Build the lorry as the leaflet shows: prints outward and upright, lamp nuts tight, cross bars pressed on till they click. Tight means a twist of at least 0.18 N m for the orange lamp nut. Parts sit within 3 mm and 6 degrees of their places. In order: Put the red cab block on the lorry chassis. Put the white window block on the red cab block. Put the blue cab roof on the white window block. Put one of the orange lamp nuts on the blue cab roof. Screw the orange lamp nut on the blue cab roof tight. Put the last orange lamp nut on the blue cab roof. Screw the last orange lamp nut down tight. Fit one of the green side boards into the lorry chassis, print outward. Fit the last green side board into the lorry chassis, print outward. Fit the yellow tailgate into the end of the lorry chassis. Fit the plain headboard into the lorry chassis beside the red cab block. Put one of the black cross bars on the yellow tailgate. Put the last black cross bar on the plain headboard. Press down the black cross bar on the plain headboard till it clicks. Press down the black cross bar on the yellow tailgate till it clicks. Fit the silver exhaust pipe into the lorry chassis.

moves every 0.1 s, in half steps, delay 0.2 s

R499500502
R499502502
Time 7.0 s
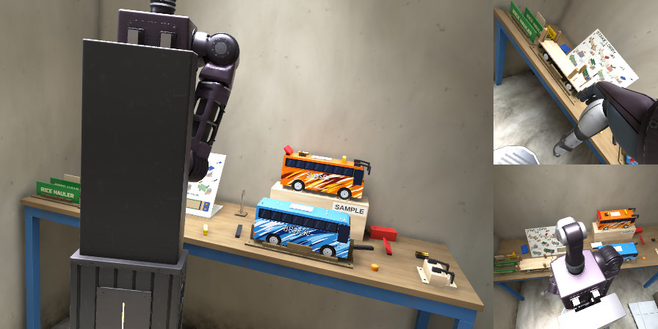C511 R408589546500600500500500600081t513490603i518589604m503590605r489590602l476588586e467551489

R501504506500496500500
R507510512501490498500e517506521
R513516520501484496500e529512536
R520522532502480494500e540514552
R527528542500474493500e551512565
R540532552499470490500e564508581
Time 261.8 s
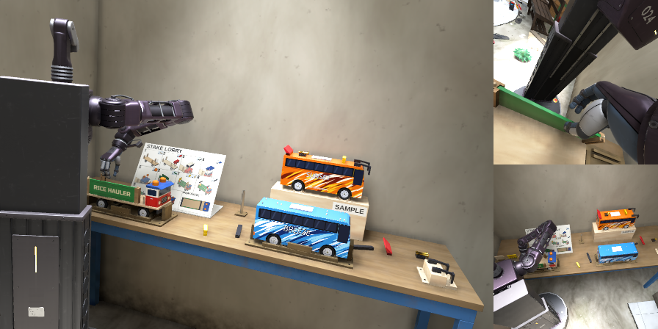C511 R367596619502600499443500418024t512521604i520558605m505557605r492534555l482532550e435526627

R452478547502562501500e497478501
R451484549502564501500
R450492546500564500500
R450498546502562501500
R451504545502562501500e476486515
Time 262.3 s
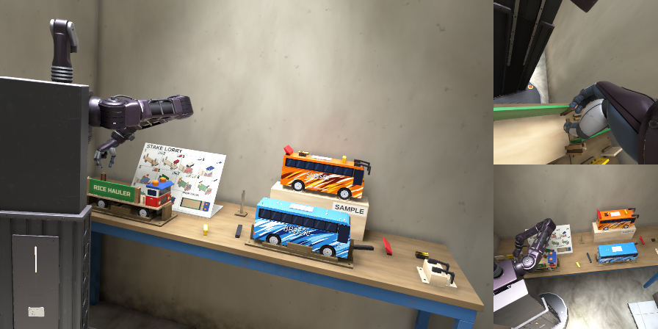C511 R356592631501600499411500455024t512521604i520558605m505557605r492534555l482532550e433521629

R451506545503564499500e475498517
R451510542501564498500e467502521
R452514540501564498500e466514523
R451518537502562501500
R451520537502564501500
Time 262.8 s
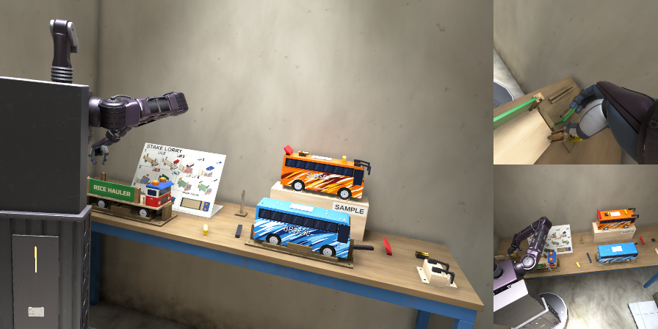C511 R343593643501600499401501512024t512521604i520558605m505557605r492534555l482532550e425520634

R452522536503564499500
R453522531503566499500
R452524526503564499500
R454524522503564499500
R455522518503564499500e422534520
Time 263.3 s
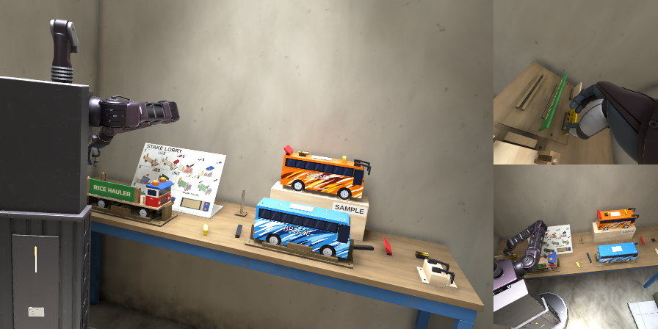C511 R333598651500600499419501558024t512521604i520558605m505557605r492534555l482532550e415535639

R455520514503564499500e416524519
R455520511503564499500e404502518
R457520507501564498500e397488514
R456520505501564498500e386472509
R457520500501562498500e387472500
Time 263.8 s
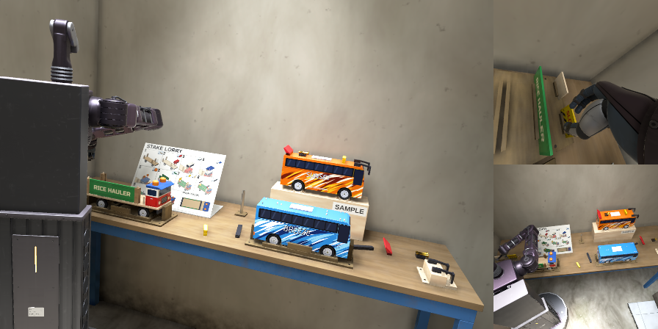C511 R322604655500600499461500592024t512521604i520558605m505557605r492534555l482532550e393538644

R458520499503562499500e384474491
R461520498503560499500e390474482
R466526497500552500500e404486478
R474528495500540500500e426498478
R484528495500522500500
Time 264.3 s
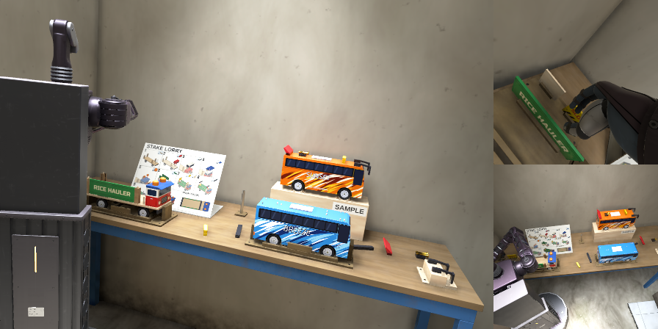C511 R311609656500600500514500599024t512521604i520558605m505557605r492534555l482532550e365533642

R495524497
R501516498
hold
hold
hold
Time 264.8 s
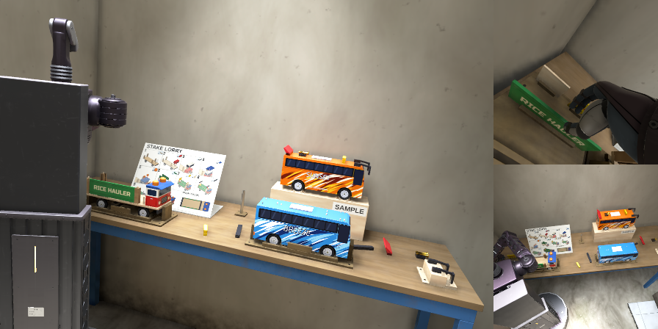C511 R309615656500600500527500596024t512521604i520558605m505557605r492534555l482532550e360535640

R498498499
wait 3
R498512499
R496528499e501536498
R496546499e501552496
R497554501502500501500e500560493
R500544500e500542493
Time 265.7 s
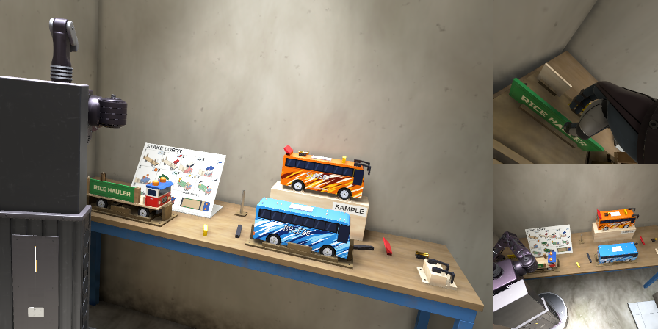C511 R308620656500600500527500596024t512521604i520558605m505557605r492534555l482532550e360541639

R499530497e502534494
R499514497
hold
hold
Rt501505500i500495500m500495500
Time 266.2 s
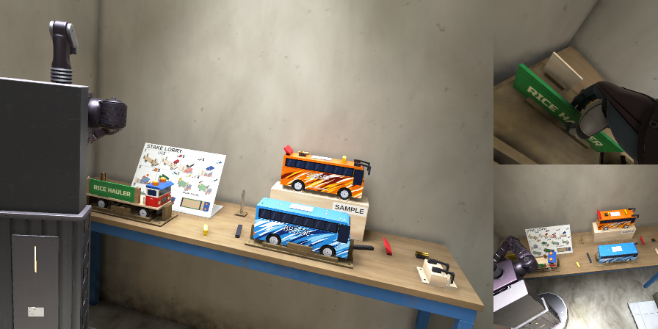C511 R308627656500600500527500596024t512521604i520558605m505557605r492534555l482532550e360548638

hold
Ri500495500
Rt500503500i500495500m500495500
Rt500503500i500495500m500495500
Ri500495500
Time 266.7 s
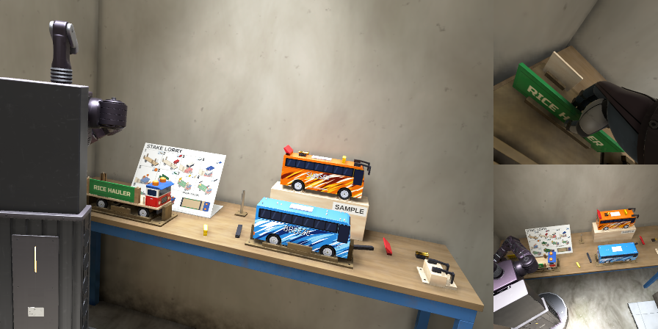C511 R308627656500600500527500596015t513525604i520553605m505553605r492534555l482532550e360548638

Rt500503500i500495500m500495500
Rt500503500i500495500m500495500
Rt500503500i500494500m500495500
Rt500501500i500496500
Rt500504499i499498499m500499499
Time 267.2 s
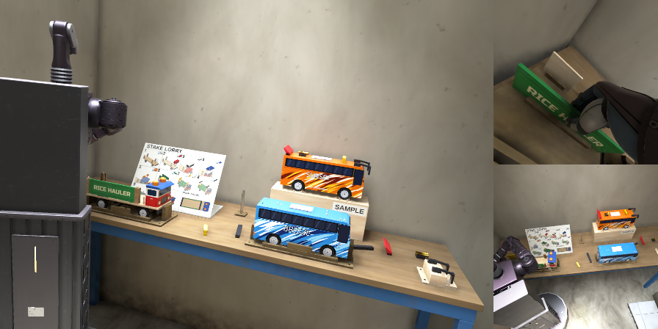C511 R308627656500600500527500596004t513529604i520546606m505546606r492534555l482532550e360548638

Rt501510497i499497498m500497498r500500498l500500498
Ri499497498m500498498l501500498
Rt501512496i499496498m500495498r500500497
Rl501501498
Rt501511497r500500498
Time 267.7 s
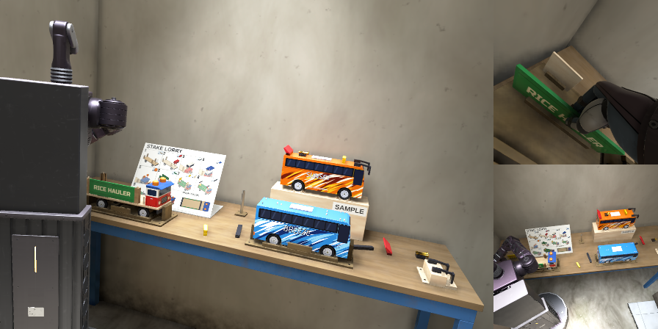C511 R308627656500600500527500596002t513529604i519543606m505544605r492533553l483532548e360548638

Rr500500498l500500498
hold
R499492497m500497499r500500498l500500498
R499478497e495478504
R498458499500498500500r500501498l500501498e497458508
R496442499500494500500e505446511
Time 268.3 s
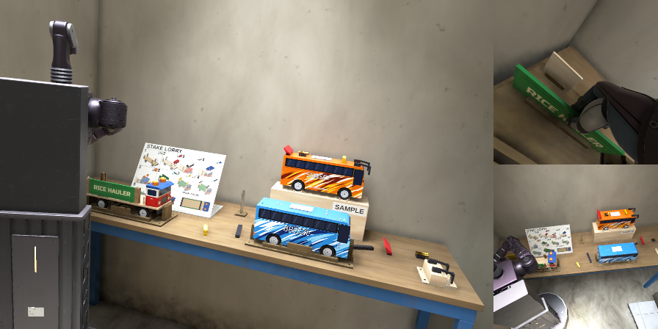C511 R308626656500600500527500596002t513529605i519543606m506544605r492533550l482533545e360547638

R492434497500480500500e516450513
R485432497498458499500e535466516
R481438497498442499500i500497499m499496498r500501499l500501499e542472516
R483444496500436500500e539456514
R487452494500434500500
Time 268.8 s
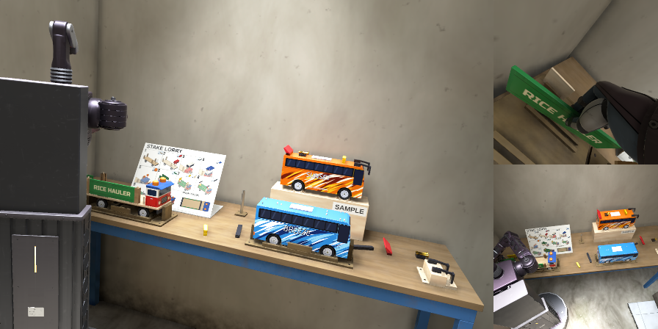C511 R306612656500600500508500600002t512529605i519542606m506544606r492534548l482534544e365536642

R493458493501434498500
R500462493500434500500t502511497i499498499r500501499
R508462491500436500500
R517462492500436500500
R524464489500436500500e574480503
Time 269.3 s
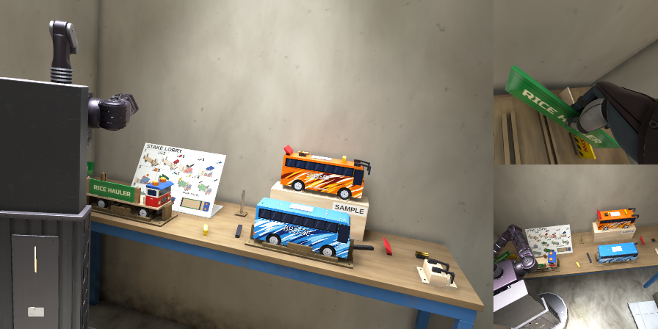C511 R304601655501600501452500588002t512529605i520543606m505544606r492536547l482535543e377525644

R534466489500434500500e579480500
R545468486500434500500e574464493
R557470487498434499500
R563472484498434499500e561438480
R566474484500438500500e558446478
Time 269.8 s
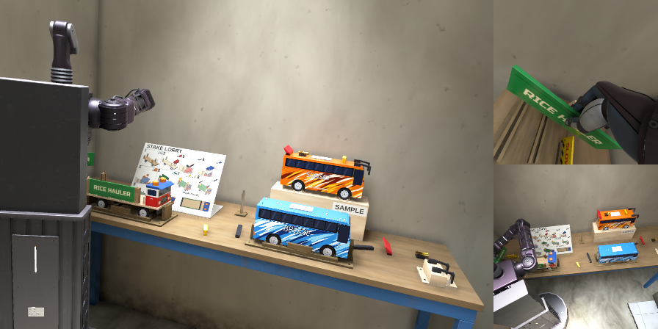C511 R313592652500600502412500548002t512529605i520543606m505544606r492536547l482535543e395516643

R565476488500444500500e565478481
R563480489501448498500e579520485
R570484484499444497500
R581484479498438499500t503511497
R589484477500432500500
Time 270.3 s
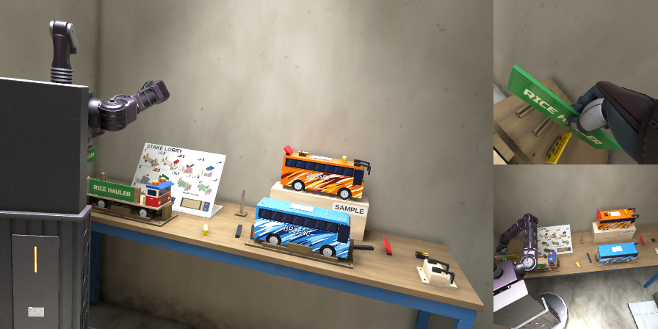C511 R331586649500600503400500495002t512529605i520543606m505544606r492536547l482535543e413515638

R589488477500432500500
R586492478498434499500e547524476
R585494480498434499500
R583496480499434497500e532506480
R585500480501432498500e525506483
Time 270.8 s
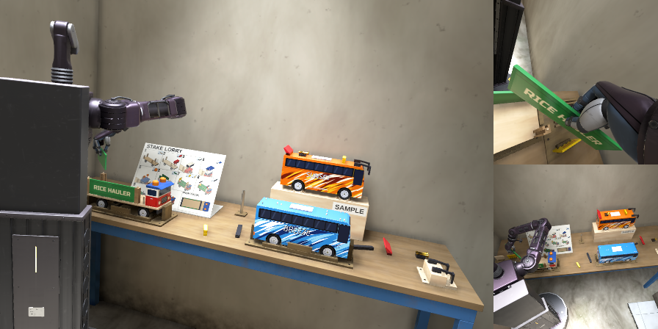C511 R351583644498600503415499447002t513529605i520543606m505544606r492536547l482535543e430524631

R584504478499432497500e519494486
R583510480499434497500e513480487
R571516482499442497500e504478493
R558524485498454499500e503482495
R533526490499472497500e497490501
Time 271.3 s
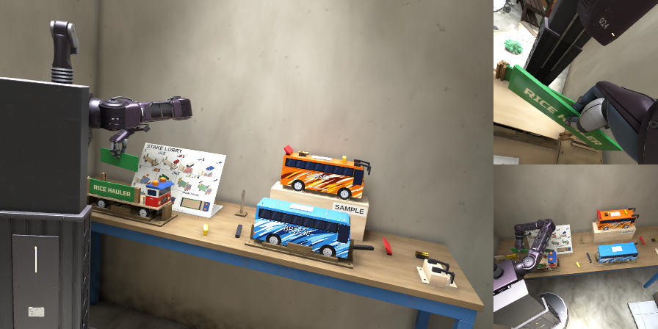C511 R373585639496600502461500408002t513529605i520543606m505544606r492536547l482535543e434522627

R513526494e492494504
R501516498
R498506499
hold
hold
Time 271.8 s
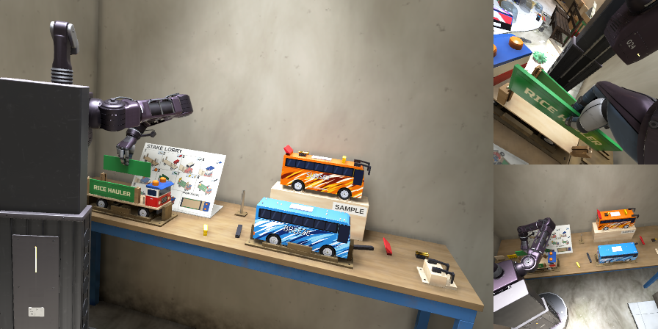C511 R378590638496600501473500404002t513529605i520543606m505544606r492536547l482535543e434521628

hold
R499504497502502501500
R499510497501504503500
R501512496502506504500
R499510497t502512496
R499506497502502501500
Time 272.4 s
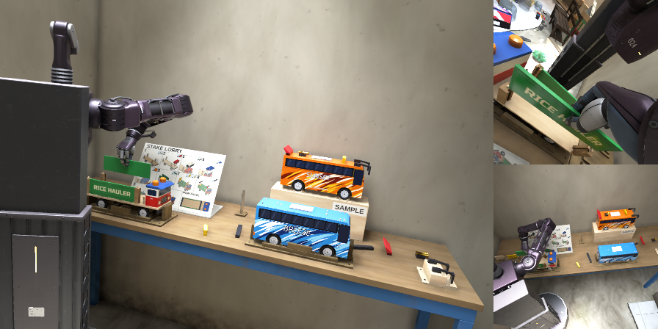C511 R378591638495600502471500404002t513529605i520543606m505544606r492536547l482535543e435522627

hold
hold
hold
hold
R499500502499500502500
R501502503
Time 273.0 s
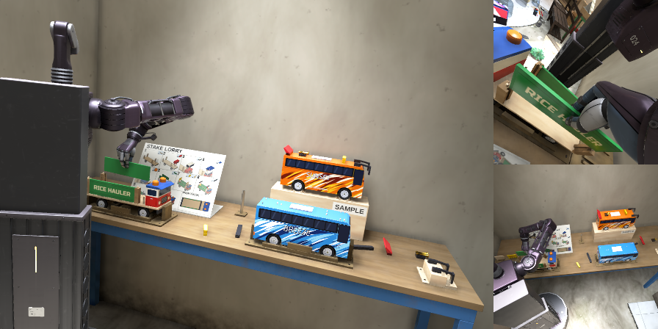C511 R378592638494600503470501405002t513530605i520544606m505544606r492536547l482535543e435523627

R499504502
R498504499
R497506498
R498506496
R499506497
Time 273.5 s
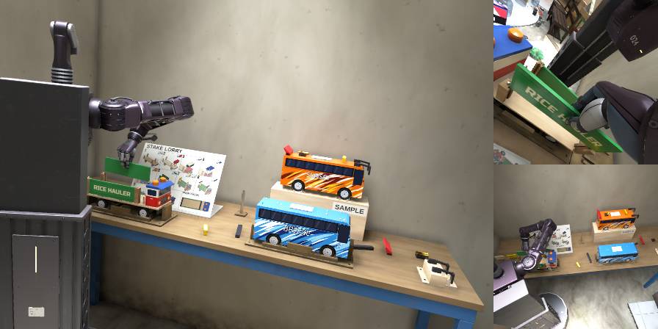C511 R378593638494600502470500405002t513530605i520544606m505544606r492536547l482535543e435523627

R499504497
R501504498
R501504498499500502500
R501504498
R499502497500500500500
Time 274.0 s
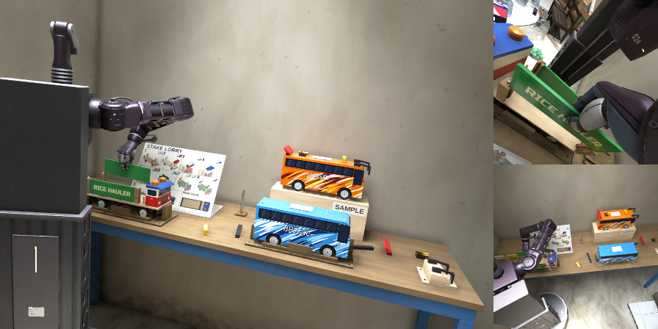C511 R379595638493600502470500405002t513530605i520544606m505544606r492536547l482535543e435524627

R499502497501500498500
R498502496501498496500
hold
R497502498499500497500
R496502499499500497500
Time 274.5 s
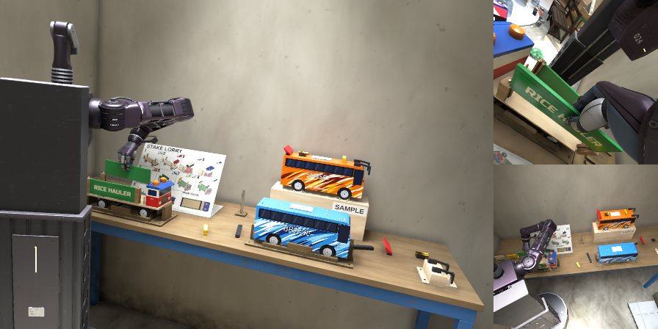C511 R379596638495600501470500404002t513530605i520544606m505544606r492536547l482535543e435525628

R496502499498500496500
R496502499
R496502499499500497500
hold
hold
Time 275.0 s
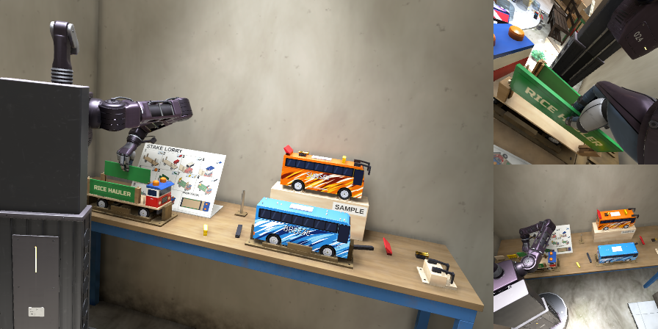C511 R378597638497600500470499405002t513530605i520544606m505544606r492536547l482535543e433525629

hold
R501500498499500497500
R503500499496500495500
R501502498
R498504499
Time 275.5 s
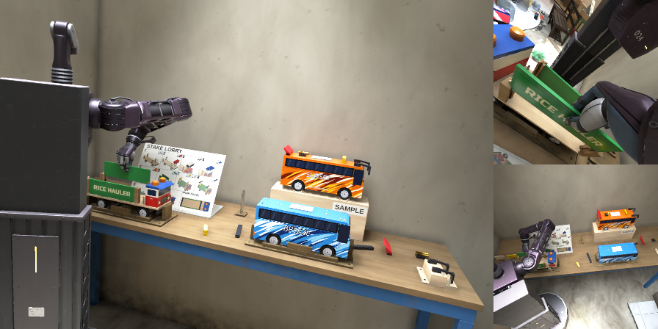C511 R379597638499600499470499405002t513530605i520544606m505544606r492536547l482535543e433525629

R498508499
R498510499
hold
hold
hold
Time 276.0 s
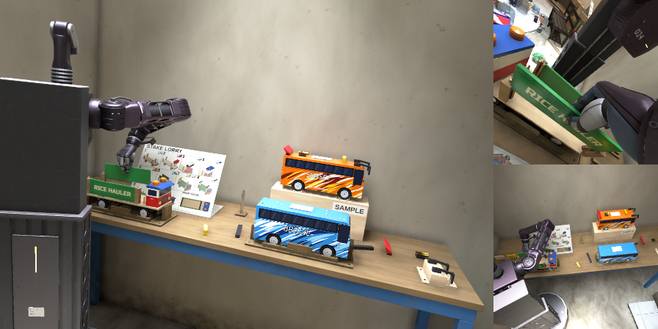C511 R379599638499600499470498404002t513530605i520544606m505544606r492536547l482535543e432526630

hold
hold
R501498498502500501500
R502498497502498504500
hold
R501498496502500504500
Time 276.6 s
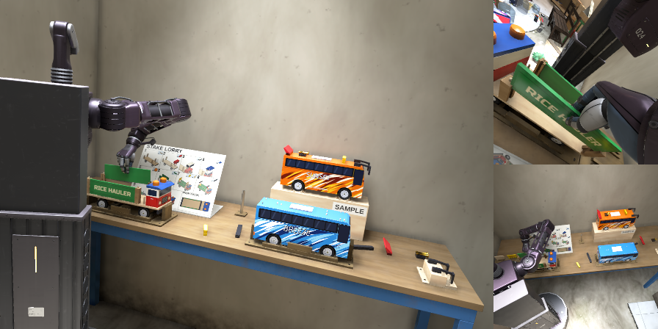C511 R379598638498600499471499404002t513530605i520544606m505544606r492536547l482535543e432526629

R499500497
R499504497
R499508497
R499510497e495500504
hold
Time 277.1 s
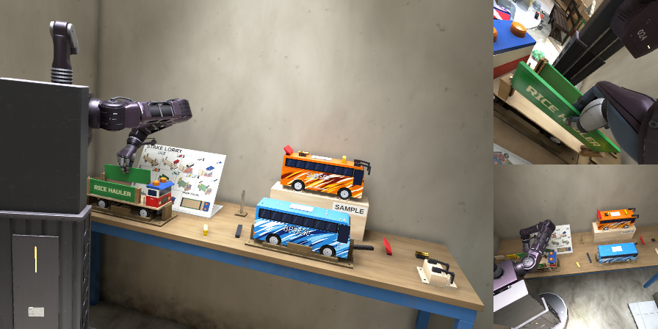C511 R379599638497600500471499404002t512530605i520544606m505544606r492536547l482535543e433526629

hold
hold
hold
R501502498
hold
hold
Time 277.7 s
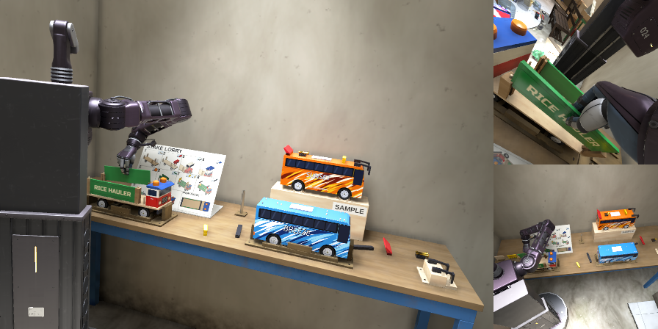C511 R379600638496600500471499404002t512530605i520544606m505544606r492536547l482535543e433526629

hold
R499498497499500502500
R501496498499500504500
R501494498500498507500
R501496498500498507500
hold
R498504499
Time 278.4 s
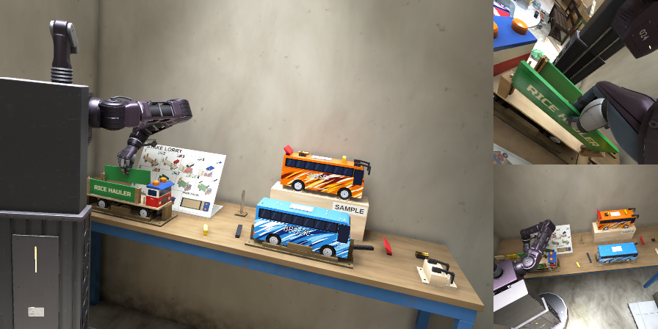C511 R379599638492600500472498404002t513530605i520544606m505544606r492536547l482535543e434527628

R498508499
R498510499
hold
R499502497
hold
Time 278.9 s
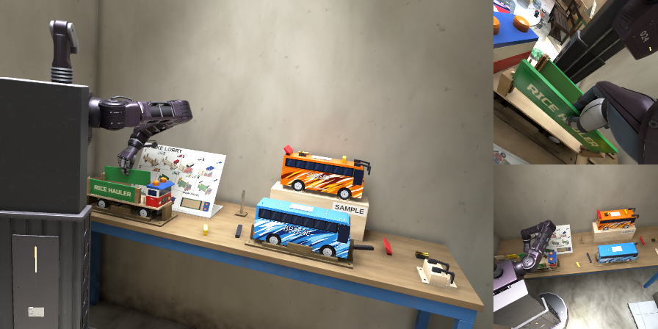C511 R379601638492600500472498404002t513530605i520544606m505544606r492536547l482535543e434528629

R498500499
R498500499
hold
hold
R498512499
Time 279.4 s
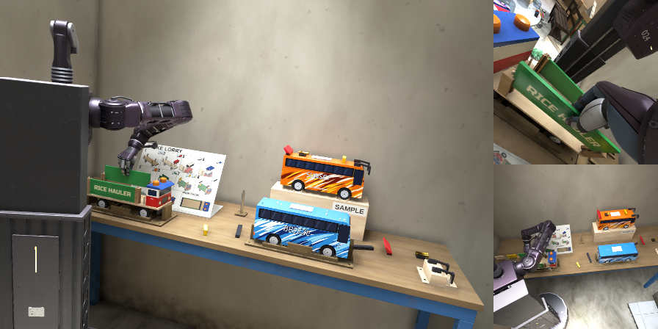C511 R379601638492600500472498404002t513530605i520544606m505544606r492536547l482535543e434528629

R498526499
R498536499
R498536499t503511496m500494497
R498530499
R498522499e494506506
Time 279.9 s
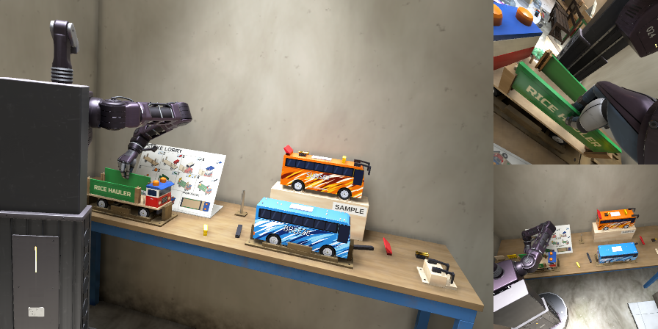C511 R379607638492600500472497404002t513530605i520544606m505544606r492536547l482535543e433531630

R498514499
R498508499
hold
hold
hold
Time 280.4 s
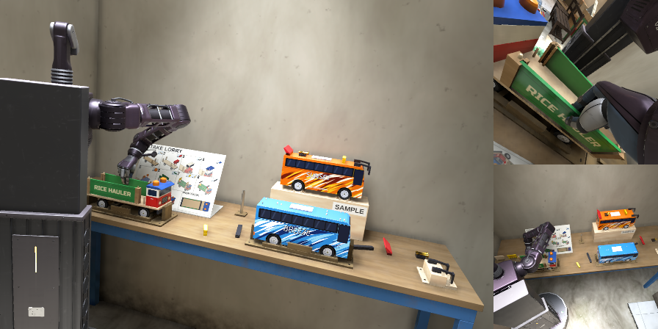C511 R379611638492600500472498404002t514530604i520544606m506544606r492536547l482535543e431533630

Rt501506498i500498499m499497498
Rt499500500i500501500m500499500
Rt500498500i500502501m500502500
Rt500496500i500506501m500504500
Rt500491499i499513499m500512499r500500501l500500501
R498500499t500492500i499513499m500510499r500497503l501498502
Rt500498500i500507499r500498505l500499504
Rm499502500r500499503l500499503
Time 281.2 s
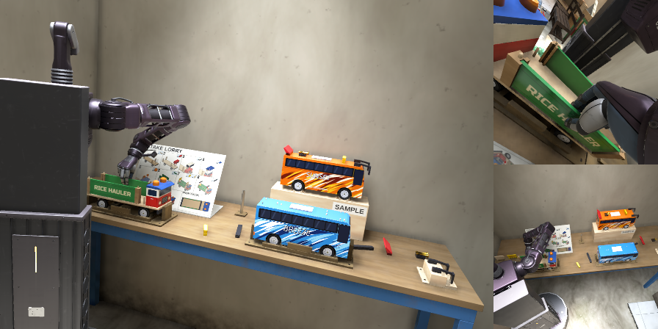C511 R379611638492600500472498404019t513522604i519554606m506554605r492535548l482534544e431533630

R498492499t500502500r500500502
R498480499i500499500r500500502l500500503
R498466499
R498452496
R498450496r500500502
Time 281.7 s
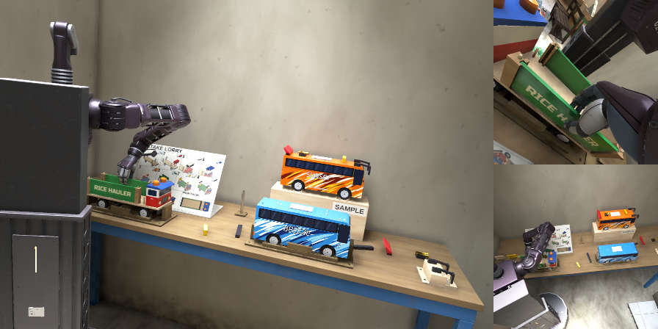C511 R379609638492600500472498404020t513523604i520556606m505556605r492534552l482533548e432531630

R498462499l501500501
R498480499
R498492499r500500501
hold
hold
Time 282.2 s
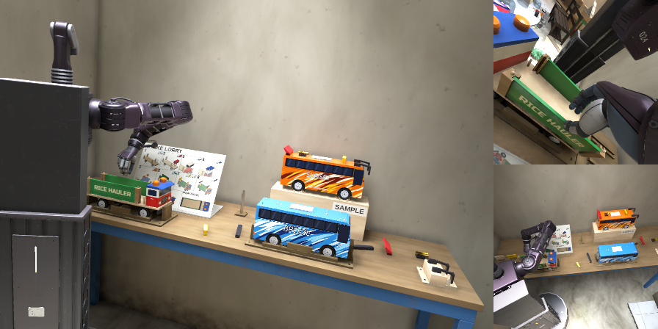C511 R379600638492600500472498404020t513523604i520556606m505556605r492534554l482533550e434528628

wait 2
R491494503t499498500i500502500m500502500
R483486508e482488512
R470476516499498497500
R460468521t500499500
R456468524501500496500
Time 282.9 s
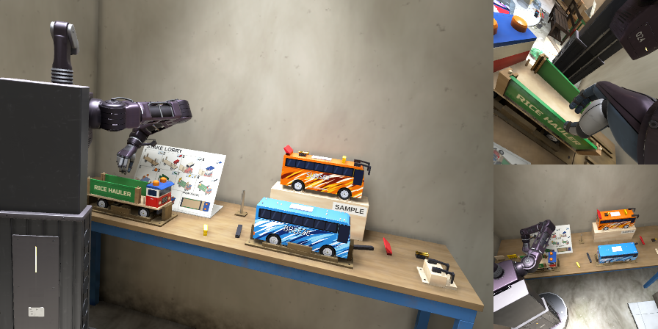C511 R375597641493600499473498404024t512521604i520557606m505558605r492534555l482533550e431526630

R461470520
R471480512
R482486505
R492494502
hold
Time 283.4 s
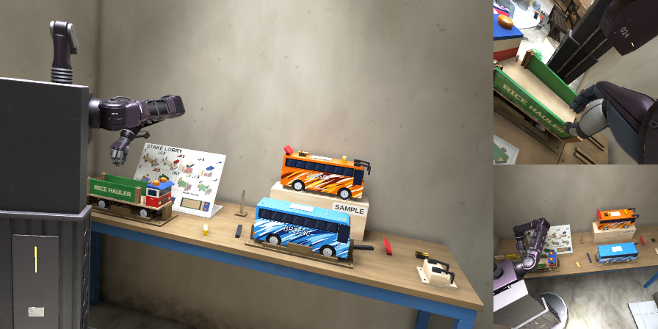C511 R368591645494600500472498404024t512521604i520557606m505558605r492534555l482533550e424523634

hold
hold
B503503500
B512511500
B524522500
B534532500
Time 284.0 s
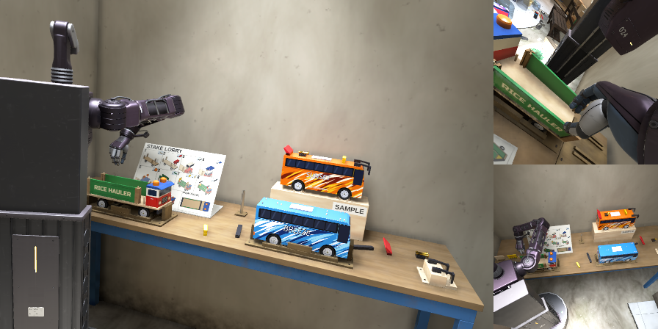C511 R367591646494600500472498404024t512521604i520558606m505558605r492534555l482533550e422523636

B538536500
B536534501
B527525501
B514513500
hold
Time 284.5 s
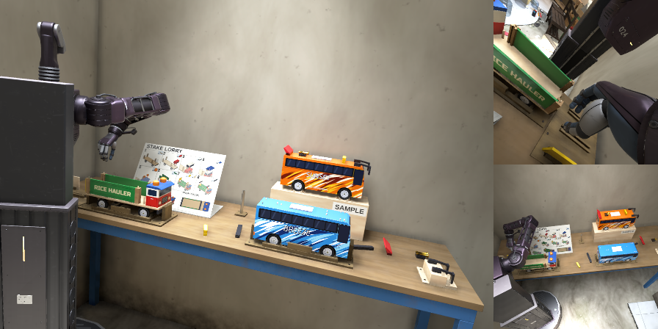C511 R346592662495600499472498404024t512521604i520558606m505558605r492534555l482533550e404523651

hold
R502498497500502500500
hold
hold
hold
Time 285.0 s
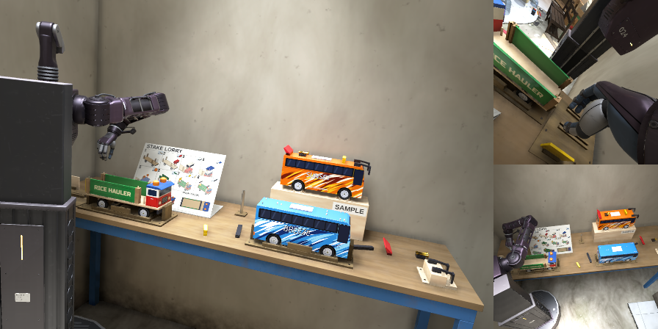C511 R347591661494600500472498404024t512521604i520558606m505558605r492534555l482533550e403523651

hold
hold
hold
hold
R488506504
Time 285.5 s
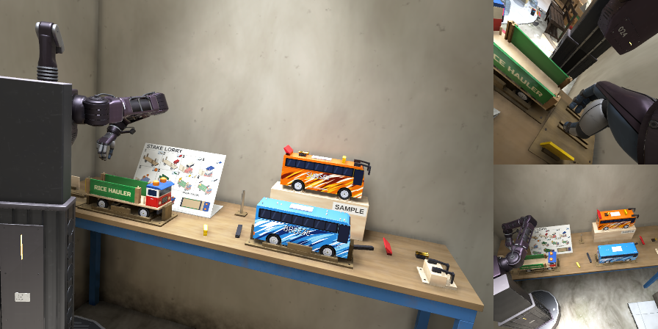C511 R347591662494600500472498404024t513521604i520558606m505558605r492534555l482533550e403523651

R477516509499500497500
R458536520501500496500
R442552529502498494500
R430566533502498494500
R430568530502498494500e410544527
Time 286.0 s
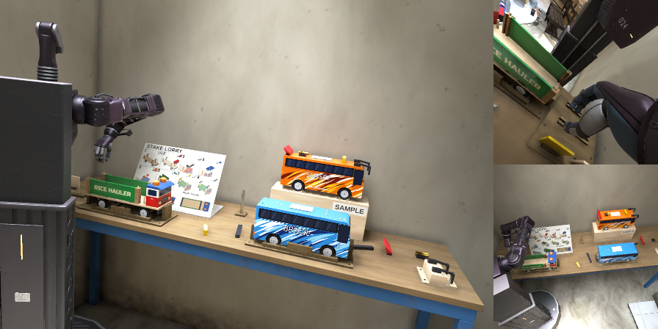C511 R340598666497600499472499404024t512521604i520558606m505558605r492534555l482533550e394528656

R445564521e426544518
R465558513e448540509
R482544505
R494528501
R498512499
